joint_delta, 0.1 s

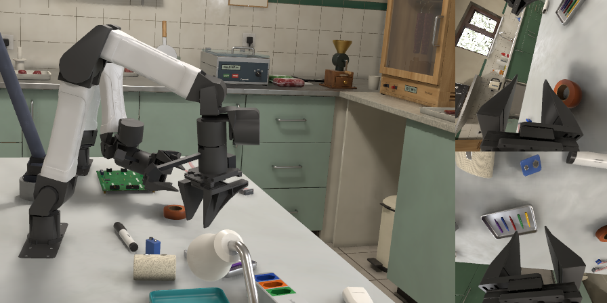R joints -11 12 100 63 85 -46, 365 -377 879, 10 7 -99, -57 82 0, 50. L joints 63 28 136 -63 118 108, 333 -136 892, 82 -56 -15, -25 -10 -96, 50. Camera 262 -1534 1277, 13 97 -22, 99 -12 6

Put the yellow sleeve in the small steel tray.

R500479489532500500500 L500500500500500500499
